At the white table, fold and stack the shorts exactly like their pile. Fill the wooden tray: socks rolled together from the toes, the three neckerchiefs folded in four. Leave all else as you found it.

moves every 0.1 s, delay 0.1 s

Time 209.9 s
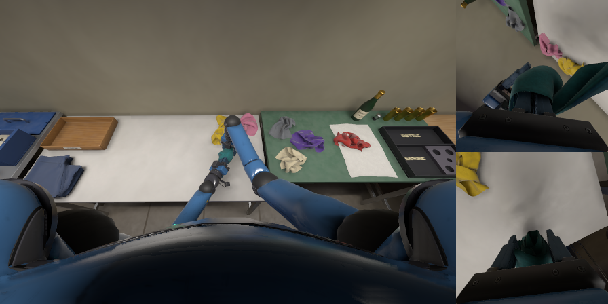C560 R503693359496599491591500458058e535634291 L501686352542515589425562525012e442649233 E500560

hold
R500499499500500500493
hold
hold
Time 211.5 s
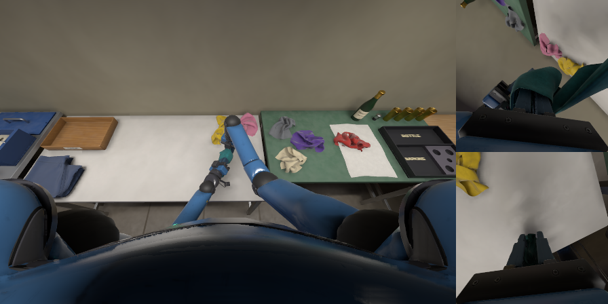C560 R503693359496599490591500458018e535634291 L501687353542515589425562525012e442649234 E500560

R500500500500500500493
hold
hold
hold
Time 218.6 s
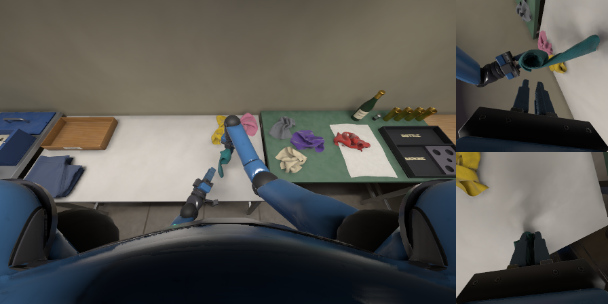C560 R503693359496599490591500458015e535634291 L479678326534517593449586503016e430639204 E500560

R509499498500498500500 L486495500495493484500
R513499496500498500500 L487495500496493484500
R517499495500498500500 L488495501496493484500
R520499495500497500500 L487495501496493484503
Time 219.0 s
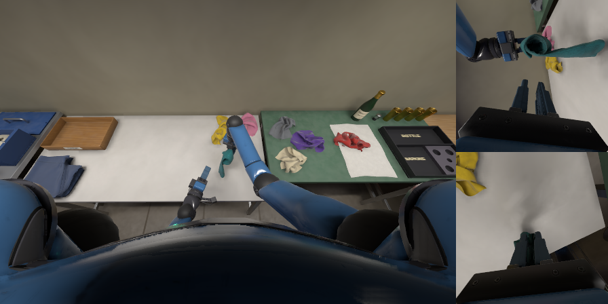C560 R508693358496599490592500461015e538636288 L474676327528516595472596492019e431638201 E500560

R523499494 L487495501496493484500
R525499493500498500500 L487496500497493484500
R526499493500497500500 L487496500497493484500
R528499492 L487496499497493484500
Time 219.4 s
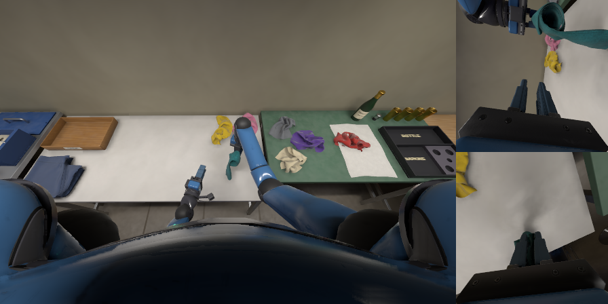C560 R518692355496599490593500464015e543639284 L468674327522515596497599485022e433637199 E500560

R529498492499498500500 L487496499497493484500
R529499492499497500500 L487496499497493484504
R529499493500497500500 L487496499497493484500
R529499492500498500500 L487496499498493484505
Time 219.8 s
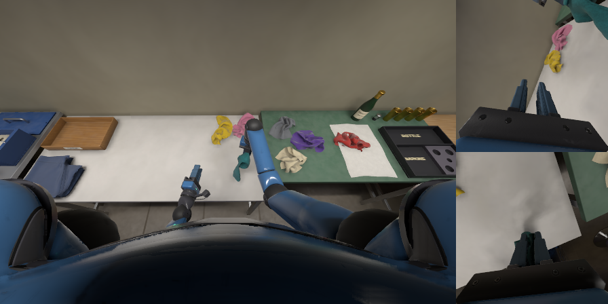C560 R531692352496599490595500467015e548642279 L462673327516515598524595481022e435636196 E500560

R527499492500498500500 L488496499498493484500
R525499493500498499500 L487496499498493484506
R523499494500498499500 L487496498499493484500
R521499494500497500500 L488496498499493484500
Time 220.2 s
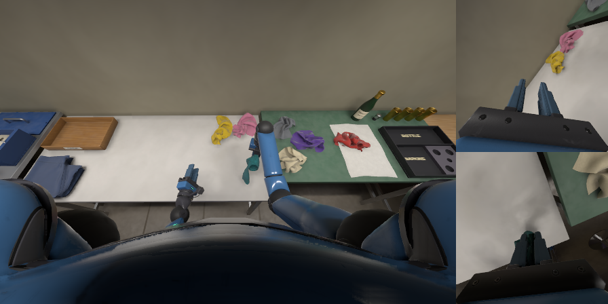C560 R542691349497599490595500470015e552644276 L457671326509516598548586482028e437635194 E500560

R518499495500497500500 L488496498499493484500
R515499496500498500500 L488497498499493484503
R510499497500498500500 L490498500499494483500
R506500498500497500500 L493499503500494482500
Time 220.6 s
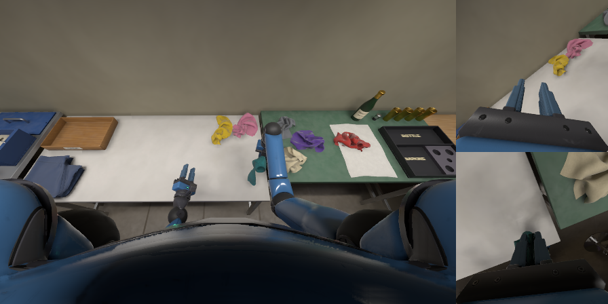C560 R550691347497599490596500474015e554644274 L452670325503516599569571487031e439634193 E500560

R501501499 L494499504500494482500
R497502499 L494499503500495483500
R494504499 L494499503500495483500
R493505500 L494500503500495482503
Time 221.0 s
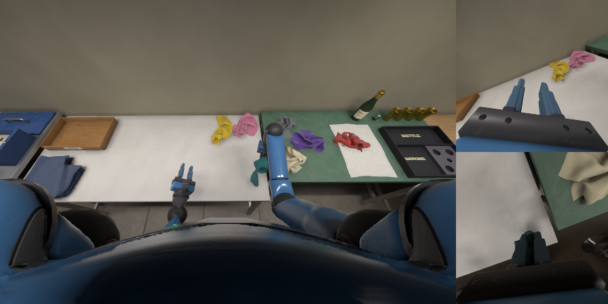C560 R550692346497599490597500476015e554644273 L449669327499516599587549493031e440635194 E500560

R491506500 L495500503500495482500
R489507500500500500500 L495499503500495483504
R489508500 L495499503500495483500
R488508500 L494500503501494482500
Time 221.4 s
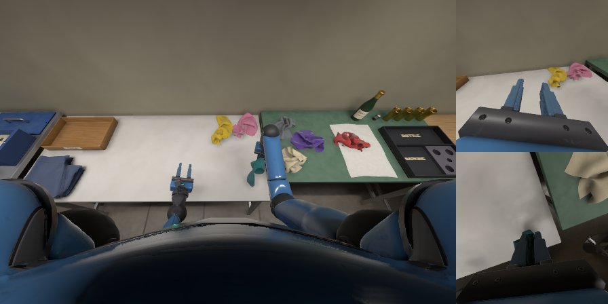C560 R546695346498599490597500476015e552644273 L447669328496516599597524500035e441635195 E500560

R487508500 L494500503501494482500
R486509500 L495500503501495482500
R485511500 L495500503501495482500
R484512500 L495501503501495483503
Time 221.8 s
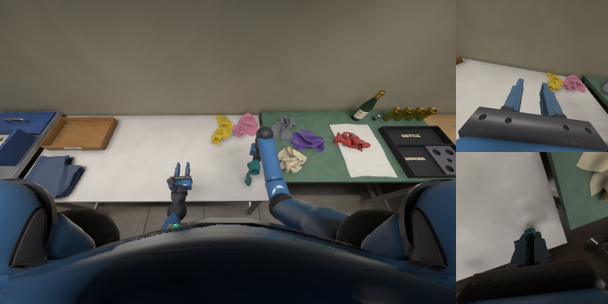C560 R540699346498599490597500476015e551644273 L445669330492517598600496509035e442636196 E500560

R482513500 L495501503501495483500
R482513500 L495500502501495482504
R482513500 L496500502501495482500
R481514500 L496500503501495482500
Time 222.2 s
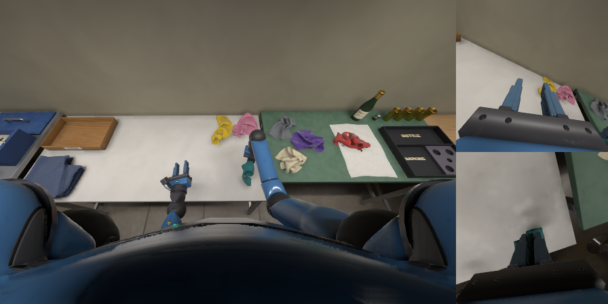C560 R532705346498599490597500476015e548644274 L442669331489518598594470516039e443637197 E500560

R481514499 L496501503501495483500
R481514500 L495501502501495483500
R481515501 L496501502501495482500
R480516501 L496500503502495482503
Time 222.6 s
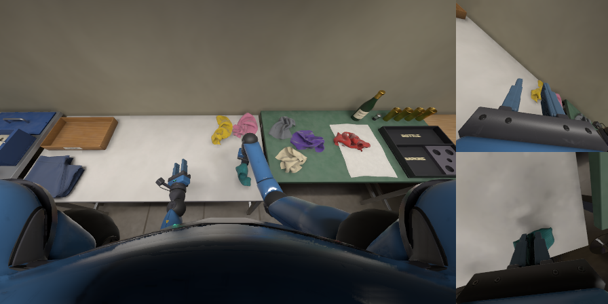C560 R524712346498599490597500476015e545643276 L440670332487519597581446522039e444638198 E500560

R481516500 L496501503502495483500
R481516501 L496501502501495483504
R482515501 L496501502501495482500
R484513501 L496501502502495482500
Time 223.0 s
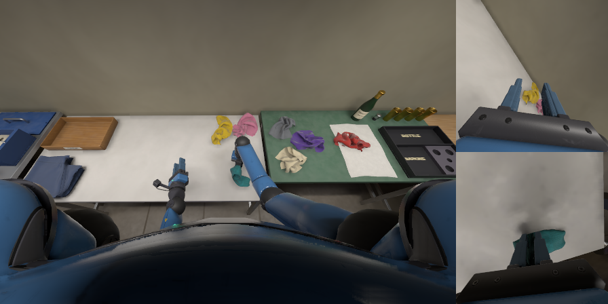C560 R515719347498599490597500476015e541641280 L439670333485521597562426526043e445638199 E500560

R485512500 L497501502502495482500
R486512500 L497501502502495483500
R486512500 L497500503502495483500
R486511501 L497501503502495482503
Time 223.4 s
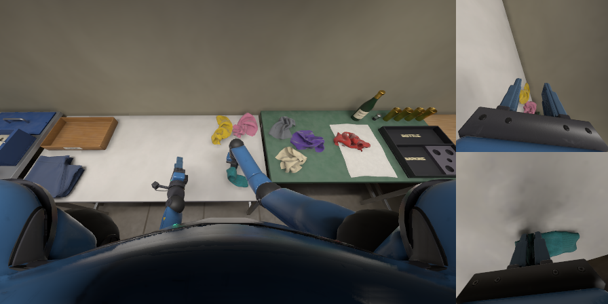C560 R509725347498599490597500476015e538638284 L437671334483522596537411527043e446639201 E500560

R487510501 L497501502502495482500
R488510501 L497501502502495483504
R490509500 L498500503502495483500
R492507501 L498501503502496482500
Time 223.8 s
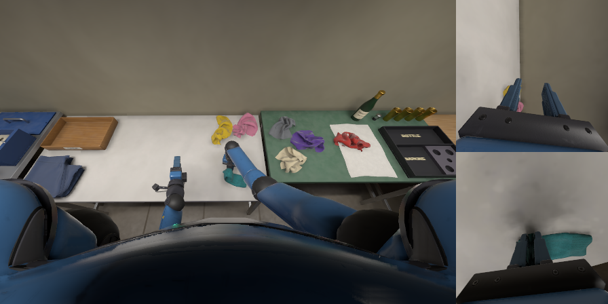C560 R503730347498599490597500476015e534634289 L436671336482524595510404526047e447640202 E500560

R494505501 L498501502502496482500
R496503500 L498501502502495483500
L498500502502495483500
L498500502502495483503
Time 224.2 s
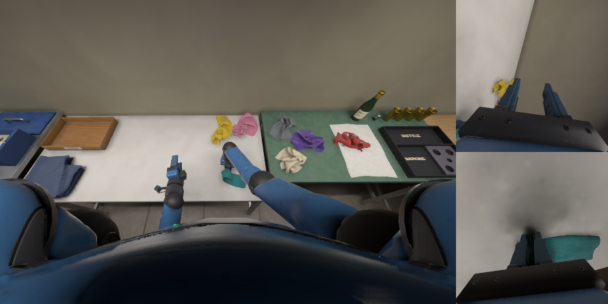C560 R501732347497599490597500476015e532632291 L435672337482526595485404523047e448640203 E500560

L498501502502495482500
L498501503502495482500
R500501500 L496503502501494484500
L495506501499493486500
